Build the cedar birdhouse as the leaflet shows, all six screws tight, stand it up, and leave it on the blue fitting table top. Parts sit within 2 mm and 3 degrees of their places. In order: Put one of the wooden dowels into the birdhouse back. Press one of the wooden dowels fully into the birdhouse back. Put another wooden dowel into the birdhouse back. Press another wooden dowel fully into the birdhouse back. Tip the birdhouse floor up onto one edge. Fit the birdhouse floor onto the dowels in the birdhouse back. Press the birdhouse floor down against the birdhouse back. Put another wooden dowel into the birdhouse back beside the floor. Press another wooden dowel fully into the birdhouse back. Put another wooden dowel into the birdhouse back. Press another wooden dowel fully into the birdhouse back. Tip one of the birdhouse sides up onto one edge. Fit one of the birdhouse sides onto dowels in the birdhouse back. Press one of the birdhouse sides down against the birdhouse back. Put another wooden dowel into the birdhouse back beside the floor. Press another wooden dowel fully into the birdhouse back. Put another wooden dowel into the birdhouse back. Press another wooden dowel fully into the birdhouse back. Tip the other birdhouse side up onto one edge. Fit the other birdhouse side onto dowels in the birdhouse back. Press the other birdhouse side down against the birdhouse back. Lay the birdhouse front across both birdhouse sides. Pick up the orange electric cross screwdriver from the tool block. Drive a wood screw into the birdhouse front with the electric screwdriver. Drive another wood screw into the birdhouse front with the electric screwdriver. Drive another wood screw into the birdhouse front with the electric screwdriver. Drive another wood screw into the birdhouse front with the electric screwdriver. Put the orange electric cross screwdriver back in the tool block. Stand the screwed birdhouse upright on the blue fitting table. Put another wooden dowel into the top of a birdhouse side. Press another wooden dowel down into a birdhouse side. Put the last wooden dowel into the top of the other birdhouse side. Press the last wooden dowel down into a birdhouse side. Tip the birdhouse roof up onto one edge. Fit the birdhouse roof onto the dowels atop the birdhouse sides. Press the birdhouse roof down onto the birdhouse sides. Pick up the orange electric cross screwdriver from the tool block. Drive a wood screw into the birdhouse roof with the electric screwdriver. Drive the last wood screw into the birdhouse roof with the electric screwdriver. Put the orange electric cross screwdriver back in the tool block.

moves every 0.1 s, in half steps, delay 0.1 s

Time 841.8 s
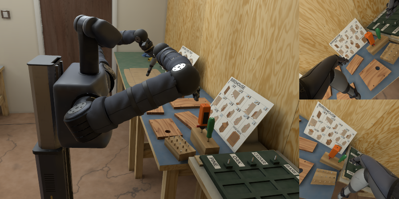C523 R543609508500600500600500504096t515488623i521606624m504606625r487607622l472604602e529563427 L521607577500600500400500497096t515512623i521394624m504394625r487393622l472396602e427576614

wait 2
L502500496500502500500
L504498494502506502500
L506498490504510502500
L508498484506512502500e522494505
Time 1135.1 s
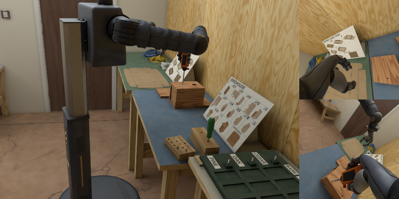C523 R562602639504600505446498584033t496519622i522563624m506571624r488578622l472568609e560558540 L530613726494600497425494434039t515481624i524426625m507425626r490460566l478461559e433553704

hold
R500502500
R500510500
R498516498
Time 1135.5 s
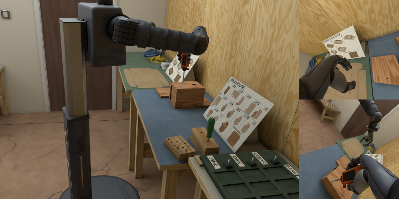C523 R562603639504600505446498584033t496519622i522563624m506571624r488578622l472568609e560558540 L530613726494600497425494434039t515481624i524426625m507425626r490460566l478461559e433553704

R498518498
R500520498
R500520500
R498522498
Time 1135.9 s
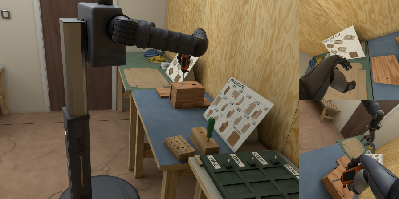C523 R562606639505600505447498585033t496519622i522563623m506571624r488577622l472568609e559560540 L529613726494600497425494434039t515481624i524426625m507425626r490460566l478461559e433553704

R500526498
R502530498
R504532498t512538489i498488496m499491497r500495499
R504534498t523539489i499489497m498491498r499494498
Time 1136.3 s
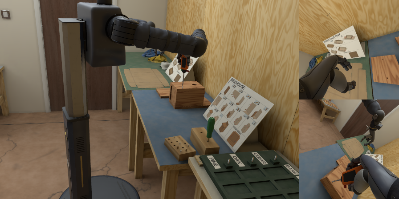C523 R561606639506600506446498584032t494519621i522562623m506570624r489577622l472568609e559560540 L529613726495600498425494434039t515481624i524426625m507425626r490460566l478461559e433553704

R504534498
R504536498
hold
R504536498
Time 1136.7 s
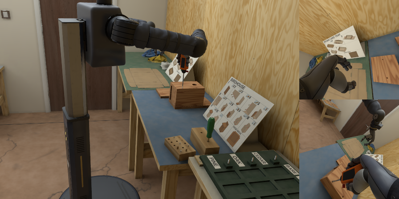C523 R561607639506600506446498584035t502519622i522565624m505572624r487576621l472568609e559561540 L529613726495600498425494434039t515481624i524426625m507425626r490460566l478461559e433553704

R504538498
hold
hold
hold
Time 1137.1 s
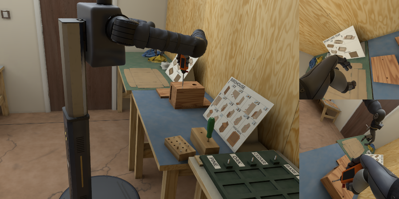C523 R561607639506600506446498584035t502519622i522566624m505572624r487576621l472568609e559561540 L529613726495600498425494434039t515481624i524426625m507425626r490460566l478461559e433553704

R506538500
hold
R504538498
hold
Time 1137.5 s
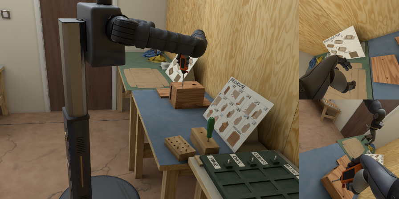C523 R561607639506600506446498584035t502519622i522566624m505572624r487576621l472568609e559561541 L529613726495600498425494434039t515481624i524426625m507425626r490460566l478461559e433553704

hold
hold
R504536498
R504536498
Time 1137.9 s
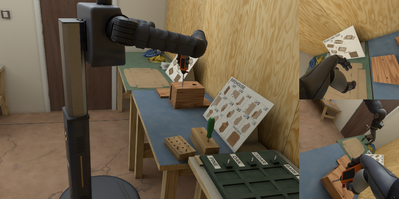C523 R561608639506600506446498584035t502519622i522566624m505572624r487576621l472568609e559561541 L529613726495600498425494434039t515481624i524426625m507425626r490460566l478461559e433553704

R504536498
hold
hold
hold
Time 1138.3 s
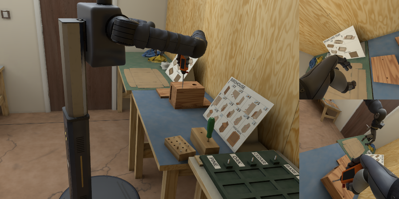C523 R561608639506600506446498584035t502519622i522566624m505572624r487576621l472568609e559561541 L529613726495600498425494434039t515481624i524426625m507425626r490460566l478461559e433553704

hold
R504534500
R504536500
R504536498
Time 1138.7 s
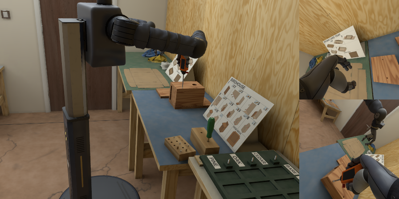C523 R561609639506600506446498584035t502519622i522565624m505572624r487576621l472568609e559562541 L529613726495600498425494434039t515481624i524426625m507425626r490460566l478461559e433553704

R506536498
R506538498
R506538498
hold
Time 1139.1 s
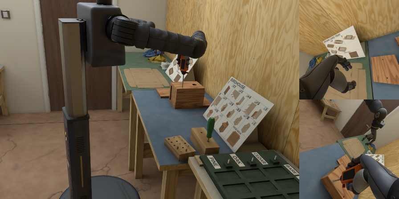C523 R561609639506600506446498584034t501519622i522565624m505572624r487576621l472568609e559562541 L529613726495600498425494434039t515481624i524426625m507425626r490460566l478461559e433553704

R506538498
hold
R506538498
hold
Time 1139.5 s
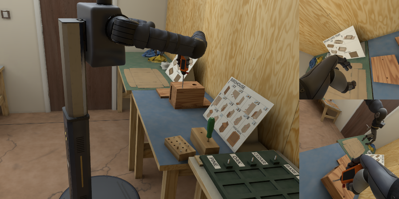C523 R561609639506600506445498584034t501519622i522565624m505572624r487576621l472568609e559562541 L529613726495600498425494434039t515481624i524426625m507425626r490460566l478461559e433553704

R504538498
hold
R506538498
hold
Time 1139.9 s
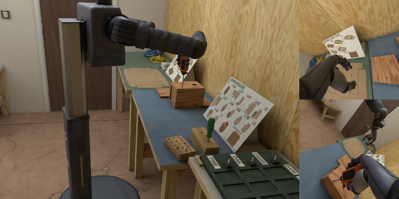C523 R561610638506600506445498584034t501519622i522565624m505572624r487576621l472568609e559562541 L529613726495600498425494434039t515481624i524426625m507425626r490460566l478461559e433553704

R506538500
hold
R504538498 L506504504
hold
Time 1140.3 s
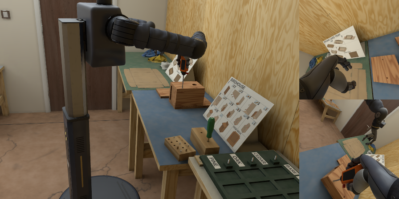C523 R561610639506600506445498584034t500519622i522565624m505572624r487576621l472568609e559563541 L529613726495600498425494434039t515481624i524426625m507425626r490460566l478461559e433553704

R506538498
R506538498
hold
R506538498
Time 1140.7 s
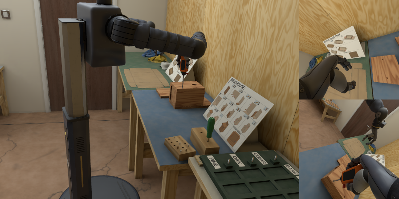C523 R561610639506600506445498584034t500519622i522565624m505572624r487576621l472568609e559563541 L529612726495600498425494434039t515481624i524426625m507425626r490460566l478461559e433553704

R506538498
hold
R506538498
hold
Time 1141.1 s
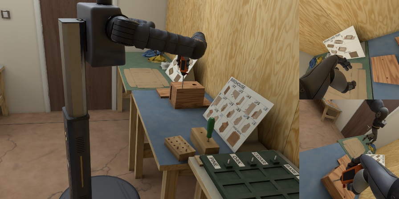C523 R561611639506600506445498584034t500519622i522564624m505572624r487577621l472568609e558563541 L529612726495600498425494434039t515481624i524426625m507425626r490460566l478461559e433553704

R506538498
hold
hold
R506538498
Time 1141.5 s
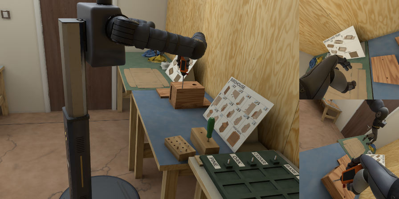C523 R561611639506600506445498584034t499519622i522564624m505572624r487577621l472568609e558563541 L529612726495600498425494434039t515481624i524426625m507425626r490460566l478461559e433553704

hold
R504538498
hold
hold
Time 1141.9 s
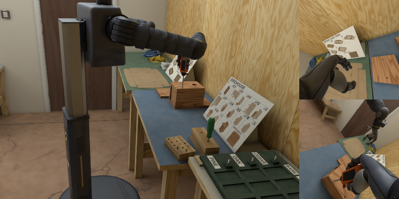C523 R561611639506600506445498583034t499519622i522564624m505572624r487577621l472568609e558563541 L529612726495600498425494434039t515481624i524426625m507425626r490460566l478461559e433553704

hold
R506538498
hold
hold
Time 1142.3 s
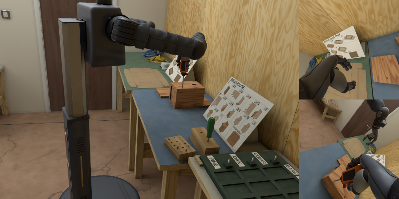C523 R561611639506600506445498583034t499519622i522564624m505572624r487577621l472568609e558563541 L529612726495600498425494434039t515481624i524426625m507425626r490460566l478461559e433553704

R506538498
hold
R506538498
hold
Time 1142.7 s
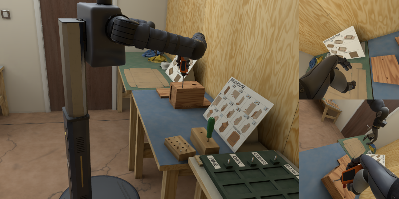C523 R561612639506600506445498583034t499519622i522564624m505572624r487577621l472568609e558564541 L529612726495600498425494434039t515481624i524426625m507425626r490460566l478461559e433553704

R504538498
hold
R506538498
R506538498
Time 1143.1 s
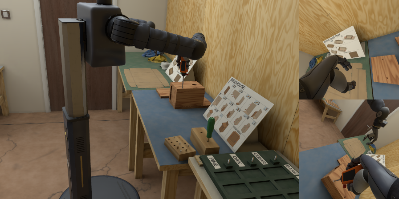C523 R561612639506600506445498583034t498519622i522563624m505571624r487577621l472568609e558564541 L529612726495600498425494434039t515481624i524426625m507425626r490460566l478461559e433553704

hold
hold
R506538498
hold
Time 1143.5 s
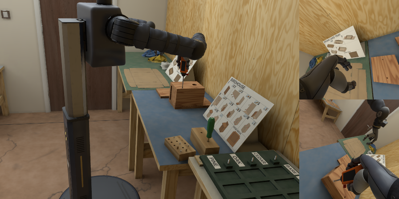C523 R561612639506600506445498583033t497519621i522563624m506571624r488577621l472568609e558564541 L529612726495600498425494434039t515481624i524426625m507425626r490460566l478461559e433553704

hold
hold
hold
R506540498
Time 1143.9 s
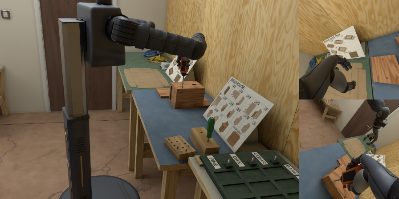C523 R561612639506600506445498583033t496519621i522562624m506571624r488577621l472568609e558564541 L529612726495600498425494434039t515481624i524426625m507425626r490460566l478461559e433553704

hold
hold
hold
R506538498
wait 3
R506524498
R506506498
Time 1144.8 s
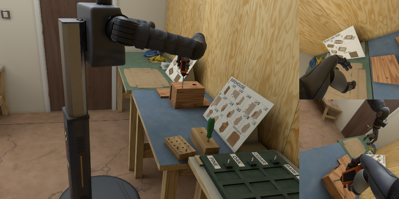C523 R561612639506600506444498583033t496518621i522562623m506571624r488577621l472568609e558564541 L529612726495600498425494434039t515481624i524426625m507425626r490460566l478461559e433553704

R506484500
R504464500
R502452500t509538488i498481493r501497500
R498452498t505537488i498479492m500488496r501497500
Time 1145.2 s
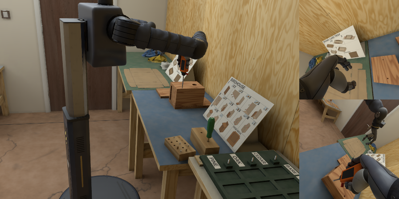C523 R562609639505600505446499584036t508520623i522569625m505573625r487575621l472568609e559562541 L530613726494600497425494434039t515481624i524426625m507425626r490460566l478461559e433553704

R496472498t503537488
hold
Rt504537488i498480493r501495499
hold
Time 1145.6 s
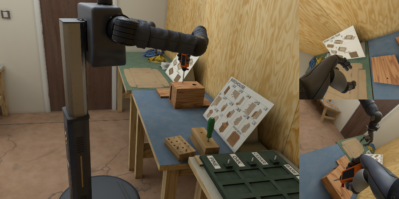C523 R562602639505600505446498584035t504520623i522567625m505572625r487576622l472568609e559559541 L529613726495600497425494434039t515481624i524426625m507425626r490460566l478461559e433553704

hold
Rt506537489i499482494
hold
R498498498t505537488r502495499
